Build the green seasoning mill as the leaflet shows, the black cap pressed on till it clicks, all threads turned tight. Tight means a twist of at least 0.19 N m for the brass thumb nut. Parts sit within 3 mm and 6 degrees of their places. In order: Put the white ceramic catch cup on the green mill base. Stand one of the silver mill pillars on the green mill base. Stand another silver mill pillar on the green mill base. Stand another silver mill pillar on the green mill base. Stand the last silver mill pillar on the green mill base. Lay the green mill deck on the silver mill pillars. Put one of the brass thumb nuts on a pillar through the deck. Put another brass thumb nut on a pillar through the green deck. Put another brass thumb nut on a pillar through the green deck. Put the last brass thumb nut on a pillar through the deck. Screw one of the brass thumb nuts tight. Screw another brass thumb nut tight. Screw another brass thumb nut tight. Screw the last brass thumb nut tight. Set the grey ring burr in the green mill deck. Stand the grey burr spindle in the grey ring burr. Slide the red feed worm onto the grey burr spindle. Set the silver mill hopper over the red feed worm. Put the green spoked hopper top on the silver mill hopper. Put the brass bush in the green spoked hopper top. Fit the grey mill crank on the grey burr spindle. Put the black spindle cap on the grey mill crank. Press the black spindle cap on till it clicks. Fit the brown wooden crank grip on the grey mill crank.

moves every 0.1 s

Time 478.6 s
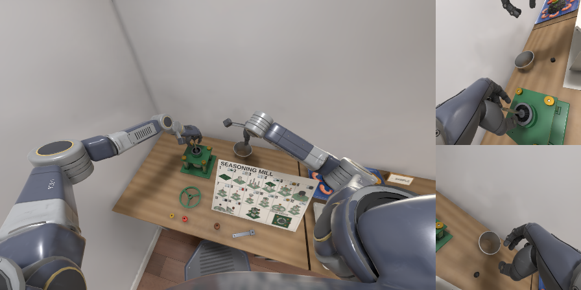C551 R534624361500600500519500598032t515523624i524570625m506570626r490540566l479539560e596592298 L469645370500600501420501440016t515475624i515431625m506456574r490460566l479461560e408569294

L500492498
L500486499
L500480499m500500499
L499478498m500500498
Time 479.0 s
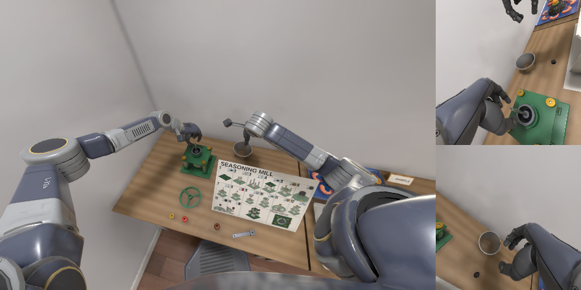C552 R534624361500600500519500598032t515523624i524570625m506570626r490540566l479539560e596592297 L469640370500600500420500440017t515475624i515431625m506456577r490460566l479461560e406566294

L500482497
L500488498
L500494499m500501499
hold
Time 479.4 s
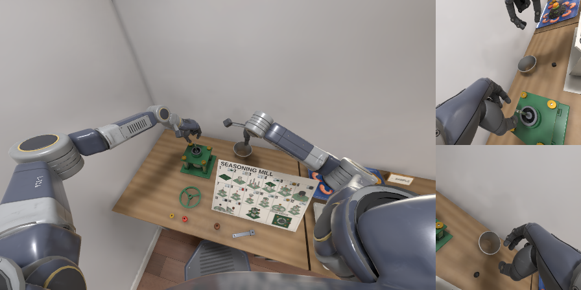C552 R534624361500600500519500598032t515523624i524570625m506570626r490540566l479539560e596592297 L469634370500600500420500440017t515475624i515431625m506456575r490460566l479461560e405563294

hold
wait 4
L500499498
hold
hold
